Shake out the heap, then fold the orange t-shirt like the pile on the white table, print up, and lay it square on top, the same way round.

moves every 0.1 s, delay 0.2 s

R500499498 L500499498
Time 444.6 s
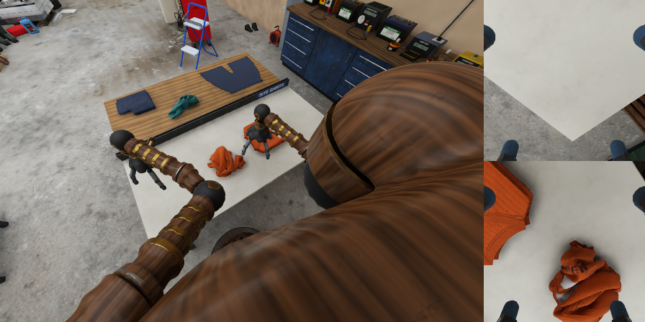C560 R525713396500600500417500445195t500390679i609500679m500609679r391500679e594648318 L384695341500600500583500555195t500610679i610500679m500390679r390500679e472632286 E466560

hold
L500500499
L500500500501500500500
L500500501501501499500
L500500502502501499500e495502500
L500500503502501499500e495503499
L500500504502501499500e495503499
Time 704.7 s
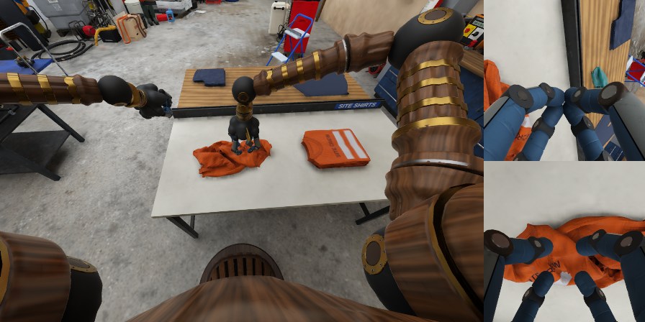C555 R502642367500600500418500557045t500468679i533500678m500532679r467500679e595532346 L413615404506571570434451556007t500513677i512499678m501487678r490500678e344526283 E495555

R475516501500504500500t500503498i496500498m500495498r505500498 L497519504492489496500t500516501i520499501m500482501r479501501
R476516500501504500500t500509496i487500494m500487494r513500494 L497518504492489496500i514500501m500488501r486500501
R477515500501504501500t500499501i502500501m500501501r499500501 L498517503492489496500i506501500
R476515499500504501500t500502500i497500499m500496499r504500499e475514508 L499517502492489497500i501501500m500499500r499500500
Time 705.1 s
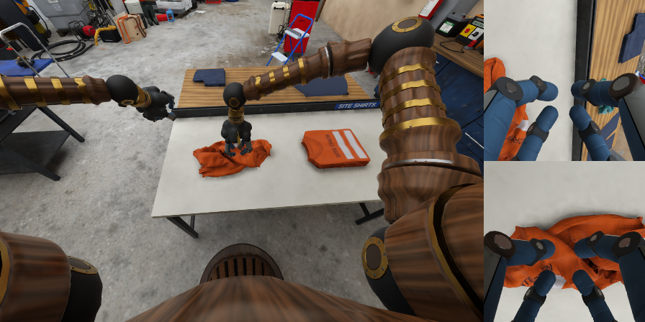C555 R492649368501600500422501562035t500472677i528500677m500527677r472500677e585539350 L411623406501578562423461550039t500529678i529498678m501471678r472501679e346533289 E495555

R476515500500504500500t500494503i507500504m500508504r493500504 L498516503493490497500t500499500m499500500
R476516500501503500500i504500503r495500503 L497517504493490496500i499500500m499501500
R476516500501503501500 L496518504492489496500
R476515500501504501500 L498518503492489496500r501499499
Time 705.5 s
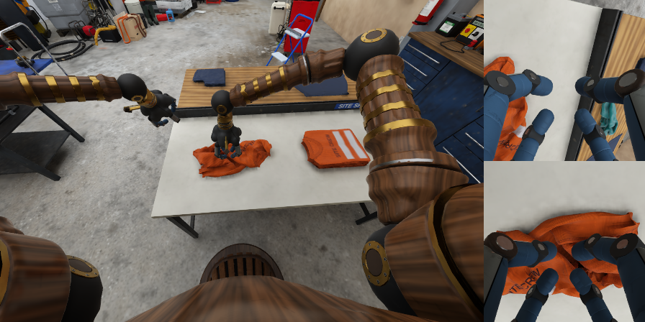C555 R481657368501600499426501567034t500472678i527500677m500526677r474500677e573545353 L409631407496585553414471541043t500531679i532499678m501468679r469501679e348537296 E495555

R477516500500504500500e473516504 L498517504492489496500
R477516501500504500500e473515503 L498517504492490497500i499501500m500501500r501499500
R476516501501504501500e474515502 L497517503492490497500
R476515500501504501500 L497517504493489496500
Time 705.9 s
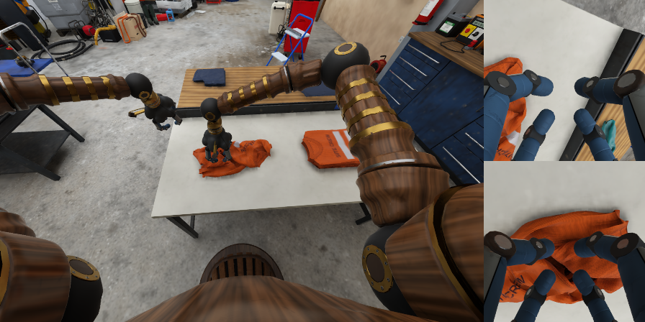C555 R470664369501600499429501571040t500470679i530500679m500529679r471500679e562551355 L408640409494591541406481529042t500530679i531499678m500469679r470500678e352542302 E495555

R476515499501504501500 L497517504493489496500e511514516
R476515500501504501500 L497517504492489496500
R477516500500504500500 L497517503492489497500
R477516500500504500500 L498518503492490496500
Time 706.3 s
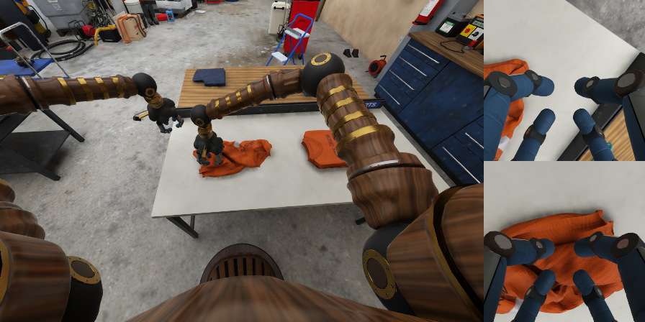C555 R459671369500600500434500575040t500470679i530500679m500529679r470500679e552558355 L406648411494596529402490515041t500530679i530500678m500470679r470500679e356548308 E495555

R476515500501504501500e472517497 L497517504493490496500
R476515500501504501500e472515495 L497518504493489496500e513520515
R476515500500504501500e472519495 L497517503492489496500
R482511500501503501500e479514495 L498512502494492498500
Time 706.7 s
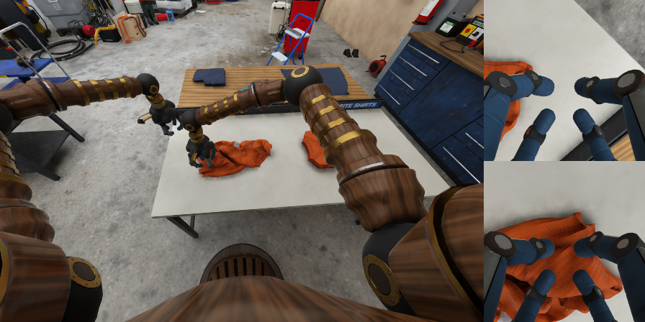C555 R448678370500600500439500579040t500470679i530500679m500529679r470500679e540563354 L405656412497599516400497500041t500530679i530500678m500470679r470500679e360555313 E495555

R493507499 L500507500
L501498500500499500500
hold
R501498499500500500500
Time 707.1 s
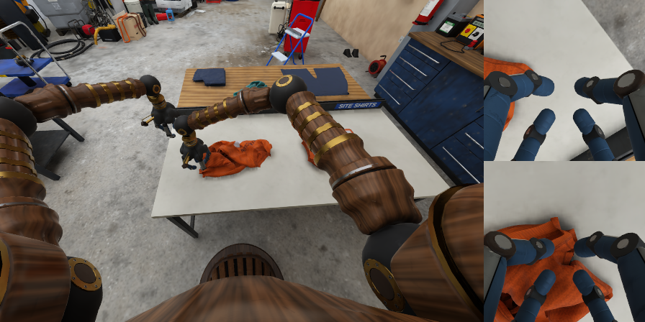C555 R442683370500600500442500581040t500470679i530500679m500529679r470500679e535568352 L404662413499600509400500490041t500530679i530500678m500470679r470500679e363559316 E495555

hold
R501499499
hold
hold
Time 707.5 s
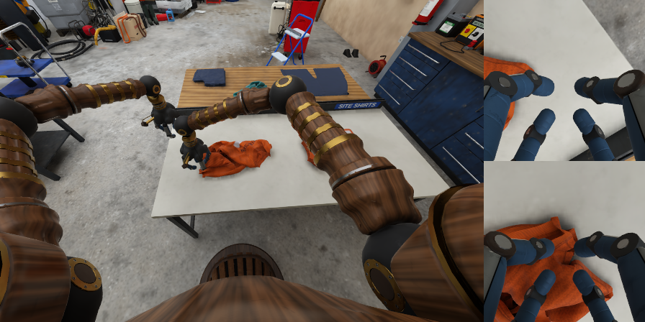C555 R441683370500600500442500581040t500470679i530500679m500529679r470500679e535568353 L404662413499600509401500490041t500530679i530500678m500470679r470500679e363560316 E495555

R502498499 L502498500
L501499501
L501499500
hold
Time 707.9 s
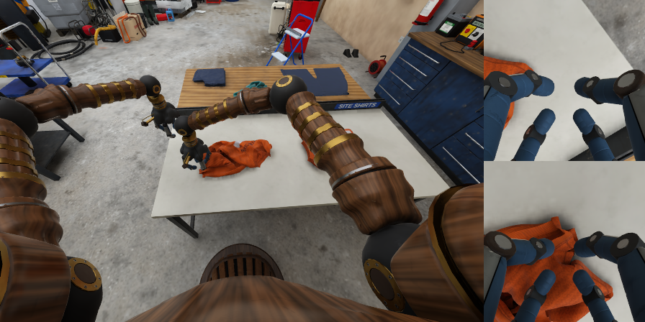C555 R442683370500600500442500581040t500470679i530500679m500529679r470500679e535568353 L404662414499600509401500490041t500530679i530500678m500470679r470500679e363560316 E495555

hold
R501509497
R500518497
R500521497
R500520497e492516497
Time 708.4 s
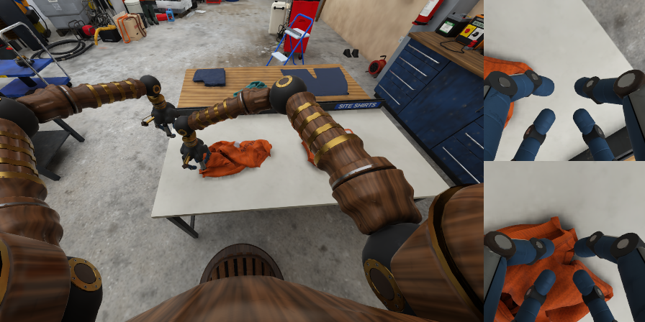C555 R442686370500600500442500581040t500470679i530500679m500529679r470500679e534571352 L404662414499600509401500490041t500530679i530500678m500470679r470500679e363560316 E495555

R500518497e492514497
R500515497e493513497
R501512498e495511497
R501511498e496510497
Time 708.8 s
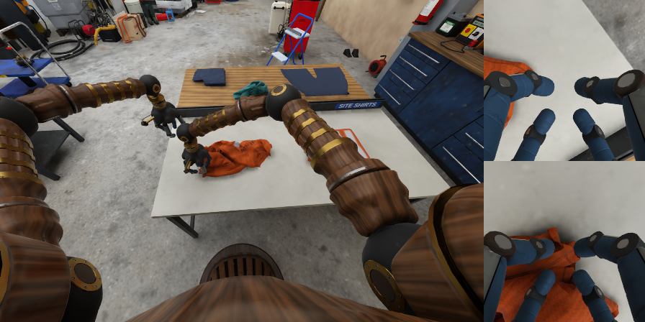C555 R441693369500600500442500581040t500470679i530500679m500529679r470500679e532574351 L404662414499600509401500490041t500530679i530500678m500470679r470500679e363559316 E495555

R501507499
R500504499
R500501499
hold
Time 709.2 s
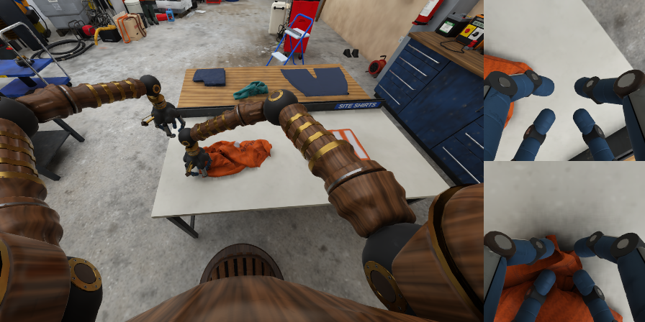C555 R441699369500600500442500581040t500470679i530500679m500529679r470500679e531578351 L404662414499600509401500490041t500530679i530500678m500470679r470500679e363560316 E495555

Rt500503500i497500500m500498500r503500500
Rt500505500i495500500m500496500r505500500
Rt500505500i495500500m500495500r506500500
Rt500505500i495500500m500495500r506500500
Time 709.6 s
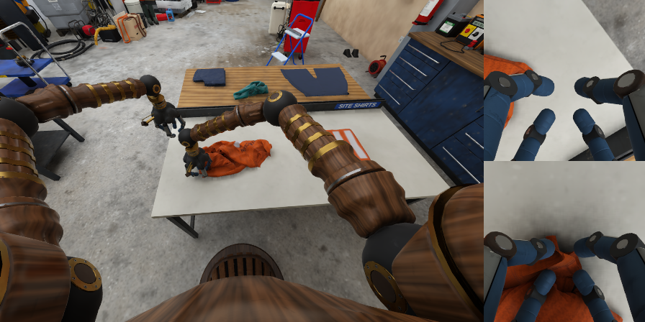C555 R441699369500600500442500581036t500473679i527500679m500528679r473500679e531578351 L404662414499600509401500490041t500530679i530500678m500470679r470500679e363560316 E495555

Rt500505500i495500500m500495500r506500500
Rt500505500i495500500m500495500r506500500
Rt500505500i494500500m500495500r506500500
Rt500505500i494500500m500495500r507500499
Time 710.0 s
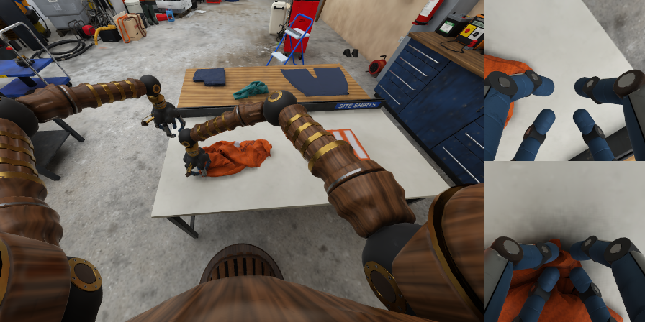C555 R441699369500600500442500581023t500479679i522500679m500522679r479500680e531578351 L404662414499600509401500490041t500530679i530500678m500470679r470500679e363560316 E495555

Rt500505500i494500500m500495500r507500499
Rt500506500i494500500m500495500r506500500
Rt500506500i493500500m500494500r506500500
Rt500506499i493500499m500494499r507500499
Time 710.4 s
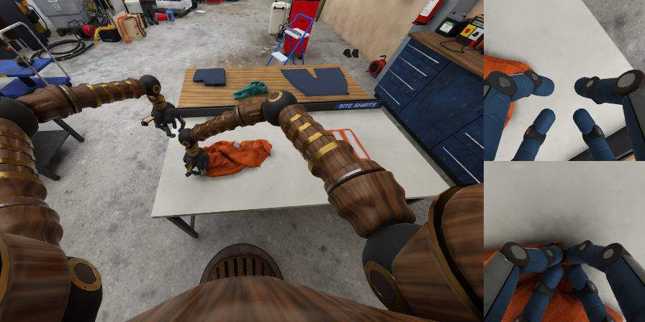C555 R441699369500600500442500581012t500485680i515500680m500516679r486500680e531578351 L404662414499600509401500490041t500530679i530500678m500470679r470500679e363560316 E495555

Rt500508499i492500499m500494500r509499500
Rt500508498i491500500m500494499r506499498
Rt500503498i491500500m500493499r504498497
Ri491500498m500490500
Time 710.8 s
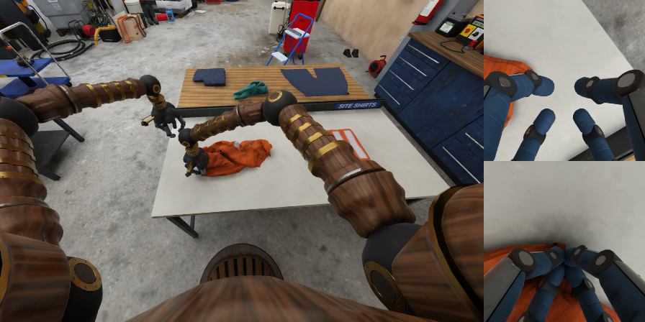C555 R441699369500600500442500581005t500488682i510500682m500513681r487502683e531578351 L404662414499600509401500490041t500530679i530500678m500470679r470500679e363560316 E495555

Rm501490499
Rt500510495i486500493m501485493r514499493
Rt500522487i469501480m501471477r531499480
Rt500532478i453501464m501458462r544499466
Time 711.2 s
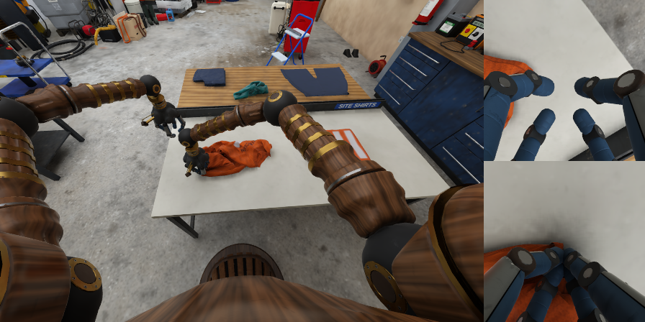C555 R441699369500600500442500581003t500487681i509499683m499510683r487501681e531578351 L404662414499600509401500490041t500530679i530500678m500470679r470500679e363560316 E495555

Rt500534475i449501458m501454457r548498460
Rm501454459
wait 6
R503489498500497500500
R504480496500493500500
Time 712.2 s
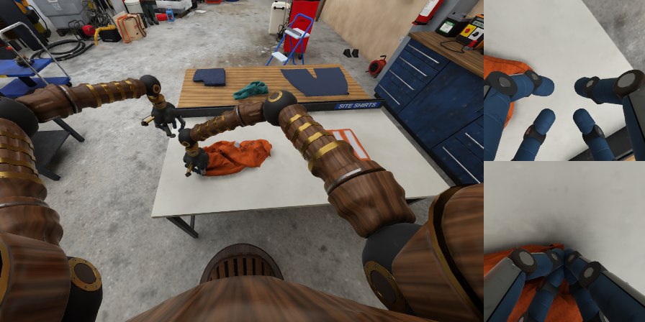C555 R441699369500600500442500581001t500489680i507500683m499510681r488502681e531578351 L404662414499600509401500490041t500530679i530500678m500470679r470500679e363560316 E495555

R505477496500492500500
R507479496500493500500e506487503
R508481496500493500500e506487503 L503499499
R509484495500492500500 L505500499499500500500
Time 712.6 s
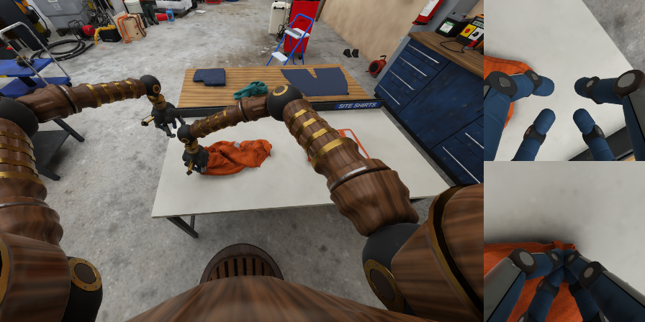C555 R443691368500600500434500575000t500490680i507500683m499510681r488502681e535572352 L404662414499600509401500490041t500530679i530500678m500470679r470500679e363560316 E495555

R511486495499490500500 L509501499
R513488496499488500500 L512502499499500500500e510502509
R515490494500487500500 L516504498498500500500
R518490494500487500500 L520504498
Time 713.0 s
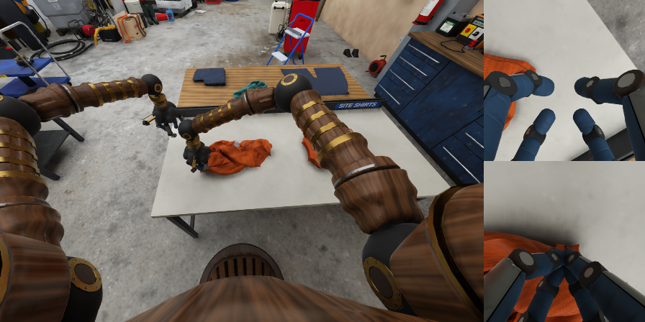C555 R447685366500600500423500564000t500490679i507500683m499510681r488502681e540567354 L407663414499600507401500490041t500530679i530500678m500470679r470500679e365560318 E495555

R522491494500487500500 L523506497499500500500
R524490495500487500500 L526506497499500500500
R526491494500487499500e520491503 L530508497498500500500e518508514
R528492494499487499500e520490501 L532508497e520508515
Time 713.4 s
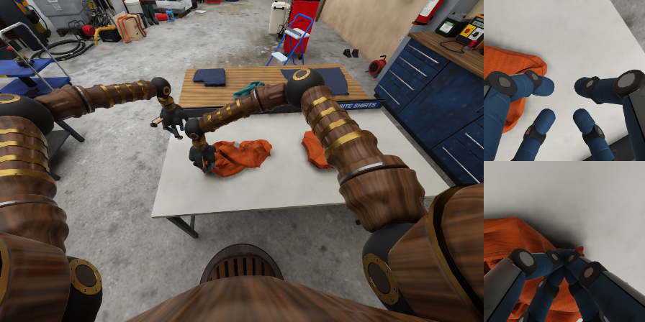C555 R456681364499600501412499547000t500490679i507500683m499510681r488502681e549563355 L416666413500600505401500490041t500530679i530500678m500470679r470500679e369563321 E495555

R531493494499488500500e524493501 L534509497499501500500e520509514
R534494493500488500500e530492500 L537510496499501500500e523511516
R536495492500487500500e530493499 L540512496499500500500e526513517
R537495493500487500500e530493498 L543511497499500500500e528511516
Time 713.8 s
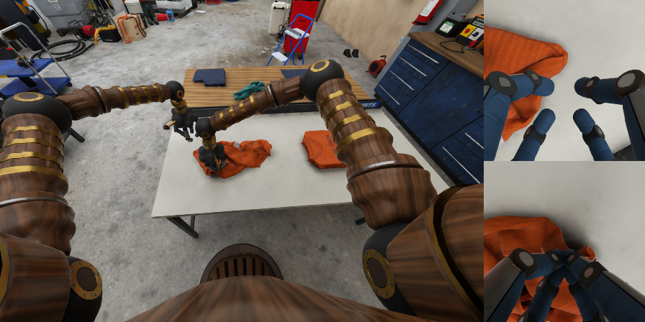C555 R469678361500600500404500529000t500490679i507500683m499510681r488502681e561557355 L430670412500600502400500491041t500530679i530500678m500470679r470500679e377564327 E495555

R539497493499487499500e532493497 L545512497499500500500e531513517
R538498493499488499500e531494496 L544513496499500500500e530515515
R524498495500493500500 L528508497e521509510
R508499498 Le509505504
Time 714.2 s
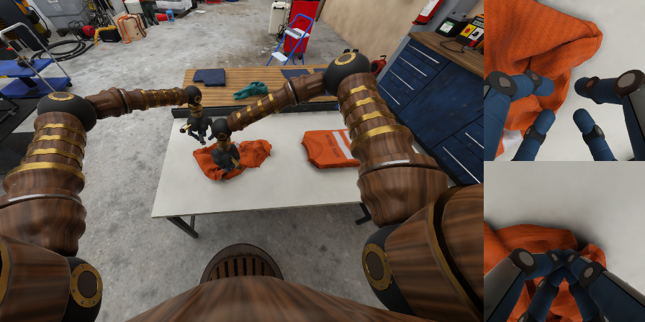C555 R485677359500600500400500510000t500490679i507500683m499510681r488502681e574553354 L449676410499600500400499490041t500530679i530500678m500470679r470500679e388569333 E495555

hold
L498499498
hold
hold
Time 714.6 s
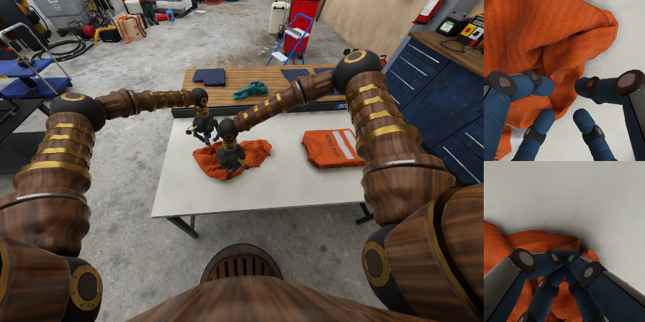C555 R487677358500600500400500508000t500490679i507500683m499510681r488502681e576553354 L451677410499600500400500491041t500530679i530500678m500470679r470500679e389570334 E495555

hold
hold
R500500499
hold
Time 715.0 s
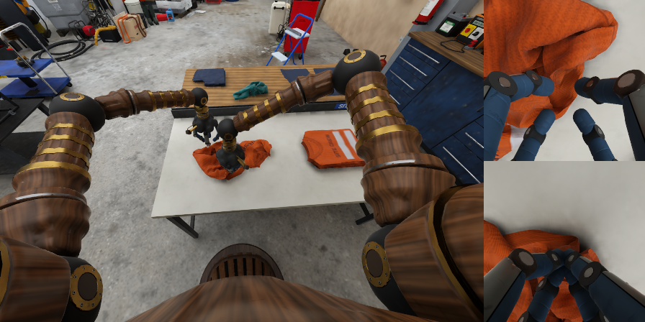C555 R486677358500600500400500508000t500490679i507500683m499510681r488502681e576553354 L451677410500600500400500491041t500530679i530500678m500470679r470500679e389570334 E495555

hold
hold
L502510498
L503521497
L503524497e510517503
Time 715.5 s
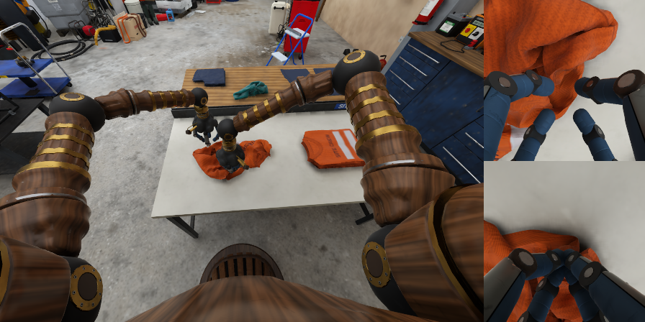C555 R486677358500600500400500508000t500490679i507500683m499510681r488502681e576553354 L451678410500600501400500490041t500530679i530500678m500470679r470500679e389571334 E495555

L503522498500500500500e510515503
L503520497e509515502
L502518497e509515502
L502514498
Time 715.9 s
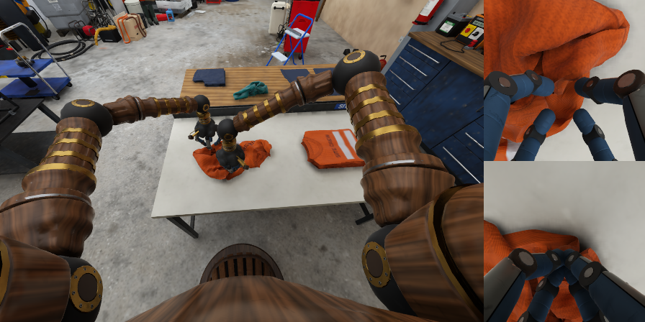C555 R486677358500600500400500508000t500490679i507500683m499510681r488502681e576553354 L452688410500600500400500490041t500530679i530500678m500470679r470500679e392576335 E495555

L502512498
L501508498
L501505498
hold
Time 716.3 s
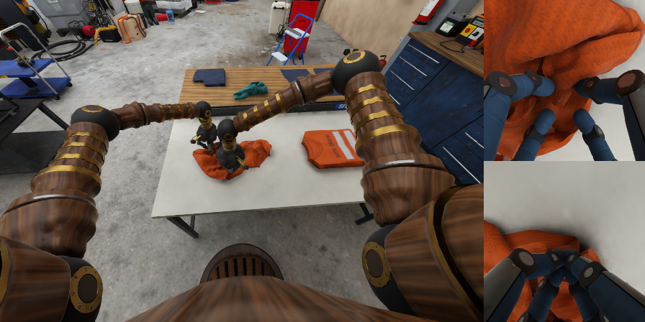C555 R486677358500600500400500508000t500490679i507500683m499510681r488502681e576553354 L453695409500600500400500490041t500530679i530500678m500470679r470500679e393581335 E495555

hold
Lt500498500i498500500m500502500r503500500
Lt500496500i496500500m500504500r505500500
Lt500496500m500504500r505500500
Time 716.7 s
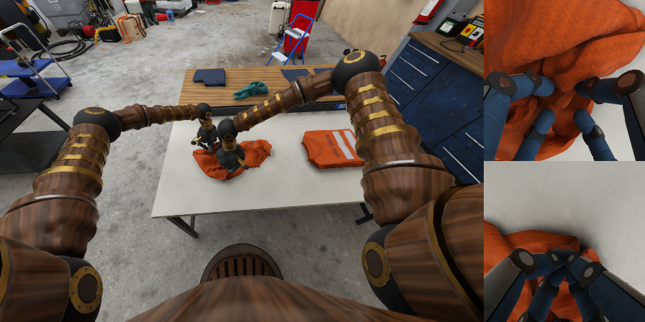C555 R486677358500600500400500508000t500490679i507500683m499510681r488502681e576553354 L453696409500600500400500490040t500530679i530500678m500470679r471500679e394581335 E495555

Lt500496500i496500500m500505500r505500500
Lt500495500i496500500m500505500r505500500
Li496500500m500505500r506500500
Lt500495500i496500500m500505500r506500500
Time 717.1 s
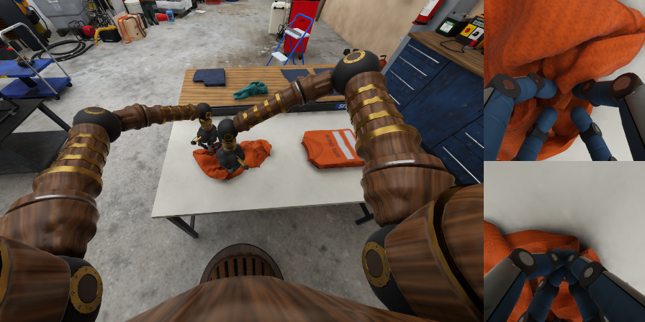C555 R486677358500600500400500508000t500490679i507500683m499510681r488502681e576553354 L453696409500600500400500490029t500524679i525500679m500476679r477500679e394581334 E495555

Lt500495500i495500500m500505500r506500500
Lt500495500i495500500m500505500r506500499
Lt500495500i495500500m500505500r506500499
Lt500495500i495500500m500506500r506500500
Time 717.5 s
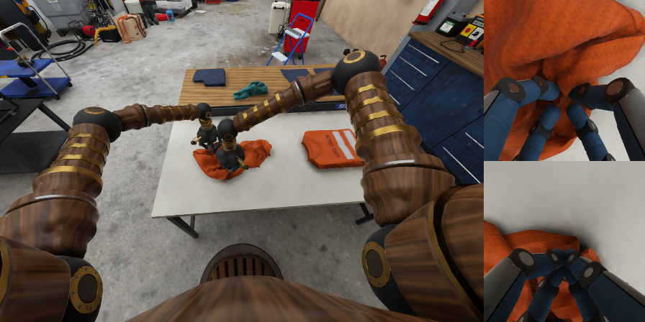C555 R486677358500600500400500508000t500490679i507500683m499510681r488502681e576553354 L453696409500600500400500490018t500518679i520500679m500481679r484500679e394581335 E495555

Lt500495500i495500500m500506500r505500500
Lt500494500i494500500m500506500r505500500
Lt500494499i494500499m500507499r507500500
Lt500493499i493500499m500508499r508500501
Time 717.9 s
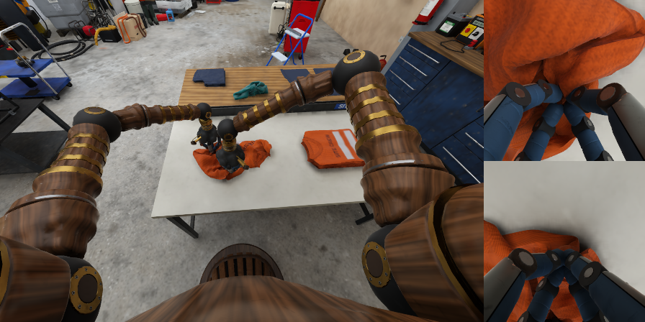C555 R486677358500600500400500508000t500490679i507500683m499510681r488502681e576553354 L453696409500600500400500490009t500514680i516500680m500486680r489500680e394581335 E495555

Lt500492498m500510500r509500499
Lt500485491i480500488m500522487r521500487
Lt500473482i463501474m500539471r540500474
Lt500464473i452501460m500550454r552500459
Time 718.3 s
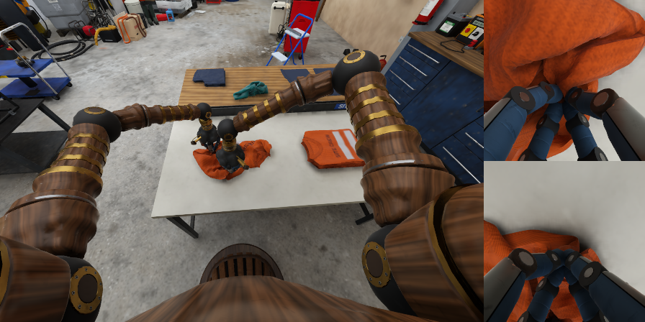C555 R486677358500600500400500508000t500490679i507500683m499510681r488502681e576553354 L453696409500600500400500490005t500512682i515499682m500487684r492500683e394581335 E495555

Lt500465475i453501462m501550456r551500460
Lr551501459
hold
hold
hold
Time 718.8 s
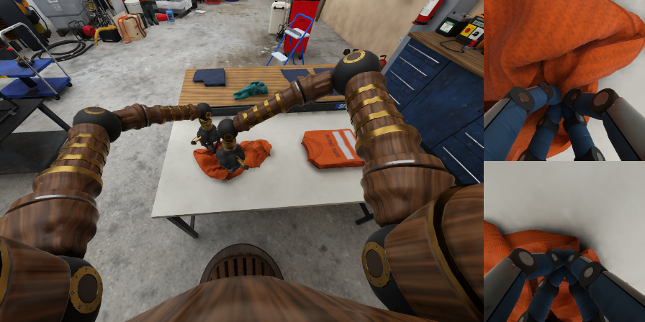C555 R486677358500600500400500508000t500490679i507500683m499510681r488502681e576553354 L453696409500600500400500490003t500510680i514498680m499487683r494499682e394581335 E495555

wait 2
R508494503500497500500 L499489498
R515490507500495500500 L497478497
R518487508500494500500 L495472496e492484499
R518486508500494500500 L496472496e494484500
R518485509500495500500 L497472497e495486499
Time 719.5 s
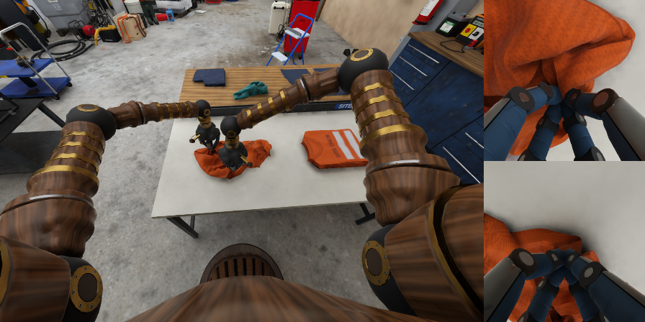C555 R491674361500600500400500502000t500490679i507500683m499510681r488502681e581550352 L452688408500600500400500490003t500510680i514498680m499487683r494499682e390576334 E495555

R516484510500495500500 L496472497e496486499
R515483511500494500500 L495472497
R515483510500494500500 L495471496500500500500
R515482510503497500500 L496471495503500500500
